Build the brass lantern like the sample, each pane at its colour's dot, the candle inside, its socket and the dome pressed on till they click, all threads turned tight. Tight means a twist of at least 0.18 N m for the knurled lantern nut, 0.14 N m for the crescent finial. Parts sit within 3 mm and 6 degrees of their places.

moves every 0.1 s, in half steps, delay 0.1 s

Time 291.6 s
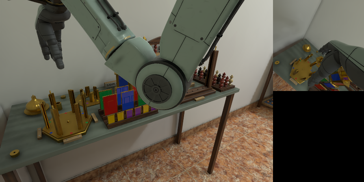C525 R435535379500600500438500579115t519487648i527625649m505626650r484626645e516533329

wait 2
Ri501500500m501500500r500488501
Ri502500500m502500500r500451492
Ri503500500m502500500r502430465
Rm502500500r503441438
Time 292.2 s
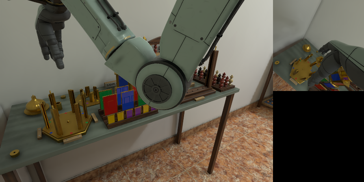C525 R435535379500600500439500579115t519487648i529625649m507626650r483591643e516533329

Rr503473445
hold
Rr500500491
Ri500499500
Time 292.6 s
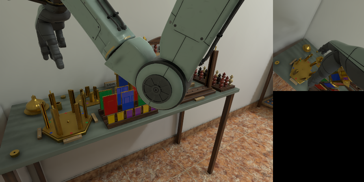C525 R435535379500600500439500579115t519487647i530625649m508626650r486548581e516533329

R495510506500498500500t500504501i500494501m500496500
R485526516500496500500t500507501i500491501m500493500
R477544530500492500500t500510501i500489500m500490500
R469556538500490500500t500510500i500490500m500490500
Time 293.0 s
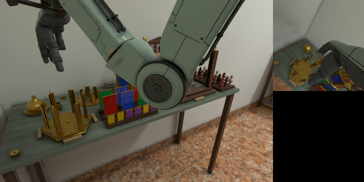C525 R433538382500600500437500577107t520493649i530617650m508620650r487548580e516533329

R463566547500488500500t500510500i500490500m500489500
R461572554501486502500t500510500i500490500m500489500
R460574557501486502500t500511500i500489500m500489500
R460574557501486502500t500511500i500489500m500489500
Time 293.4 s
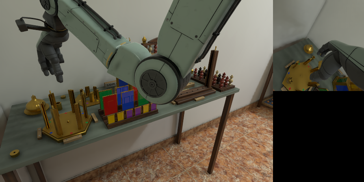C525 R425553392501600499429501571080t520505649i530603650m508606650r487548580e515532333

R461574559502486503500t500511500i500489500m500489500
R463574560502486503500t500510500i500489500m500489500
R463572560500486503500t500510500i500495500m500489500
R465570561501488502500t500509500i500495500m500495500
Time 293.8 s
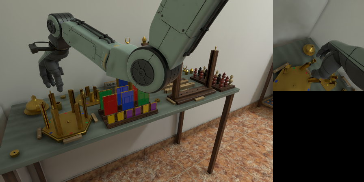C525 R416570405501600499422501563053t520519649i530589650m508592650r487548580e511529339

R467566557502488503500t500503500i500496500m500495500
R471560549502488503500t500503500m500497500
R480552537501490502500t500500499i500499500m500499500
R488540524501494502500t500510498i500495499m500496499r500500499
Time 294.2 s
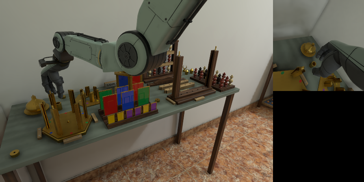C525 R409584417501600499417501555041t520525649i530585650m508586650r487548580e504523349

R492526513501496502500t500501500i501500500m500499500r500501500
Rt500502500i500499499m500498499
Rt500498501i500502500m500501500r500500501
hold
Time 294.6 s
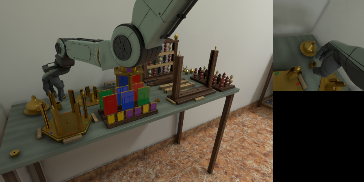C525 R408589419501600499415501553036t520529648i531583649m508584649r487549580e501519353

R500500500
hold
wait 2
R500514500501500502500
R497528500
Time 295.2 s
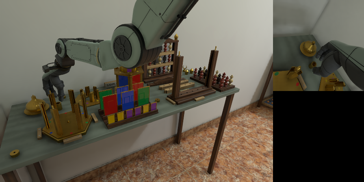C525 R408589419500600500415500553037t520528649i530584650m508585649r487548580e501519353

R499536498
R498536501
R500530500
R500520500
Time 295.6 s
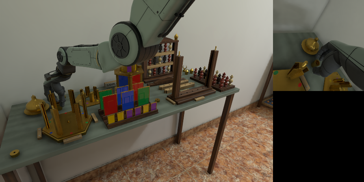C525 R408597419500600500415500553038t520528649i530584650m508585649r487548580e500518354

R502510499
hold
R500500500
Rt500502500m500499500
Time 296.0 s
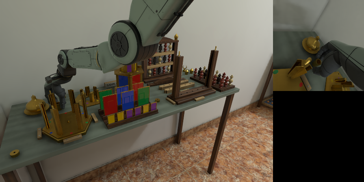C525 R408599419500600500415500553038t520528649i530584650m508585649r487548580e499518354

Rt500505500i500496500m500496500
hold
Rt500504500i500496500m500496500
Rt500504500i500496500m500496500
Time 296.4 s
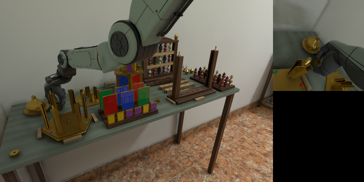C525 R408599419500600500415500553030t520532649i530581650m508581649r487548580e499518354

Ri500496500m500496500
Rt500504500i500496500m500496500
Rt500504500i500496500m500496500
Rt500499500i500501500m500496500
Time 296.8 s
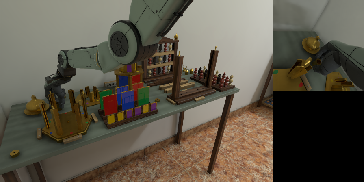C525 R408599419500600500415500553022t520535649i531577650m508577650r487548580e499518354

Rt500506498i500498499m500498499r500500499
Rt502521493i499491497m500493496r500500497
Rt503528490i498487496m500490495r500500496
Rt503525491m500489495
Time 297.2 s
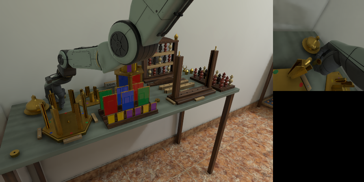C525 R408599419500600500415500553019t520538648i531576649m508576649r487548578e499518354

Rt503523492r500500496
hold
Rr500500497
Rr500501497
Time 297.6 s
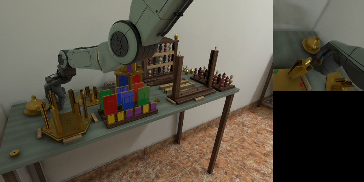C525 R408599419500600500415500553018t520538648i531576649m508575649r487548574e499518354

R500496500
R500476500r500501497
R502454499
R505430496r500501497
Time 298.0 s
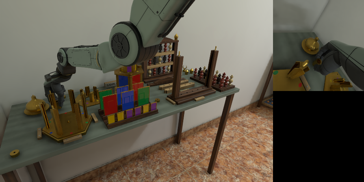C525 R408596419499600500415499553018t520538648i531576649m508575649r487550570e500518354

R508414491t503527491i498486496m499487495
R516412481500498500500t504530488i498484495m499485494r500502498
R523418470t505534486i497482494m499484493
R530426460499498498500
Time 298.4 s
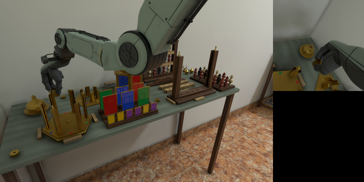C525 R410578416499600501415499553018t520539648i531576650m508575649r486551567e504522350

R537432445
R541440432499496498500
R548448417
R551456405499498498500
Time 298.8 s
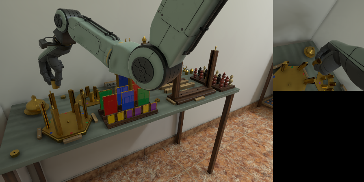C525 R419563403499600501414498551017t520539648i530576650m508575649r486552567e512529342

R548466397499496498500
R544472392
R542476389
R538480387499496498500
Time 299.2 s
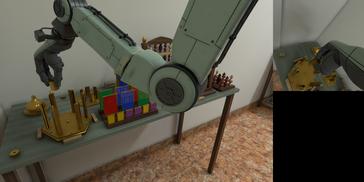C525 R429555381499600502413498550017t520539648i530576650m508575649r486552567e523535329

R531484387
R526486388
R520488400496496498500
R512492416
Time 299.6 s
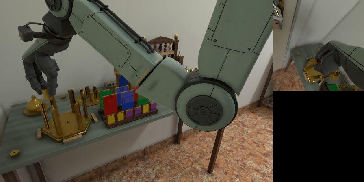C525 R436551356499600502412498548017t520539648i530576650m508575649r486552567e534538319

R508500437
R503504458
R500502477
R500500493500500500500
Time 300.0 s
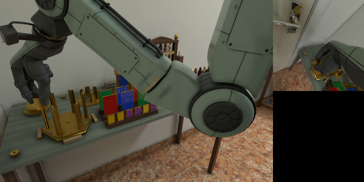C525 R438551344499600501412499547017t520539648i530576650m508575649r486552567e538539316

hold
hold
hold
R500490500e500490500
R500474500e500474500
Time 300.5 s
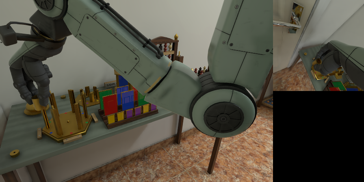C525 R438551344499600501412499547017t520539648i530576650m508575649r486552567e538539316

R500464500e500462500
R502466499e500464500
R502478499e502476499
hold
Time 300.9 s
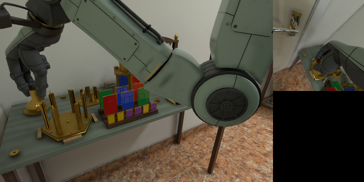C525 R438544344499600501412499547017t520539648i530576650m508575649r486552567e538532316

hold
hold
Rt505532486m499483492
hold
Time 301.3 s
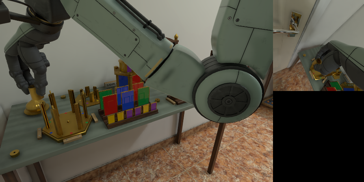C525 R438544344499600501412499547017t520539648i530576650m508575649r486552567e538531316

B499500499
B498500494
B495500486
B492500477
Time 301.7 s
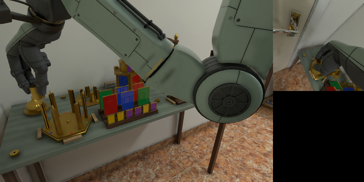C525 R438544345499600501412499548017t520539648i530576650m508575649r486552567e539531315

R501498502 B489500470
B487500464
B485501458
B483501452
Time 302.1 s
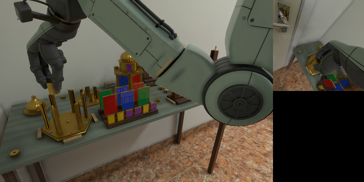C525 R447543352499600501418499557017t520539648i530576650m508575649r486552567e543531314

R503500500 B481501447
R503498500 B479501443
B478501439
Rt504531487i498481493 B477501436
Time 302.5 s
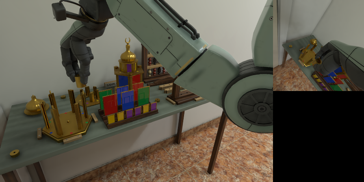C525 R462543363499600501428499570017t520539648i530576650m508575649r486552567e550531309

R500500500 B477502434
B476502434
B476502436
B476502437
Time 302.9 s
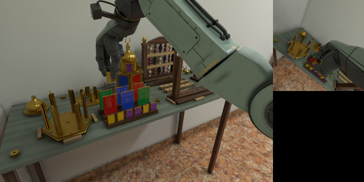C525 R484543373499600501444499583017t520539648i532576650m508575649r486552567e558531302

B477502437
B478501441
B480501444
B481501447
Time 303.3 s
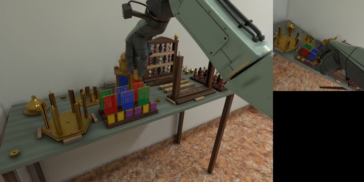C525 R504543377500600501461499592017t520539648i532576650m508575649r486552567e565531293

B483501451
B485501459
R498500500 B487501465
B490501472
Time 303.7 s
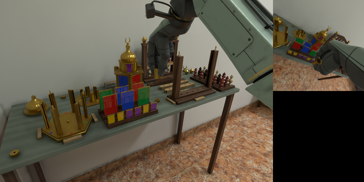C525 R521543378500600501474499597017t520539648i532576650m508575649r486552567e568531286

B493501479
B495501486
R498500500 B498501493
B503501499
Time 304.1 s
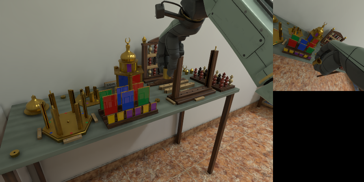C525 R527543378500600501480499598017t520539648i532576650m508575649r486552567e570531283

B510501501
B518501501
B526501500
B534500499
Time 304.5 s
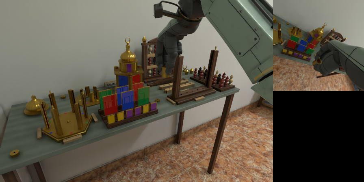C525 R526543382500600502478498598017t520539648i532576650m508575649r486552567e570531287

B540500499
B546500502
B551500504
B556500505
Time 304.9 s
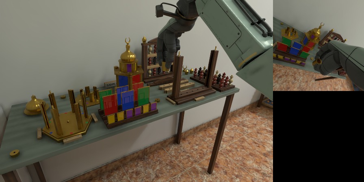C525 R528543400500600501478499597017t520539648i532576650m508575649r486552567e573531303

Rt505531488i496481493 B558500506
B561500506
B561500506
B561500507
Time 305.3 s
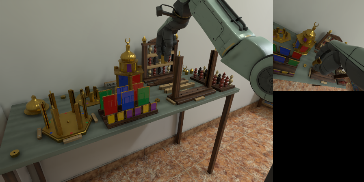C525 R531543426500600501476499597017t520539648i531576650m508575649r486552567e577531329

B559500507
B557500507
B554500507
B549500507
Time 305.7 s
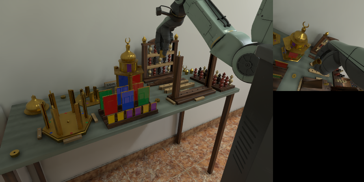C525 R532543450500600501474499596017t520539648i531576649m508575649r486552567e581531355

B543500506
R500498498 B537500505
B530500504
B523500503
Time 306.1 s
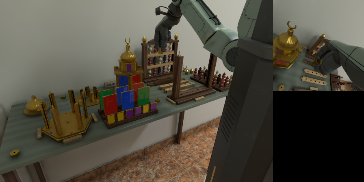C525 R533544468500600501472499596017t520539648i531576649m508575649r486552567e583531375

B515500502
hold
hold
hold
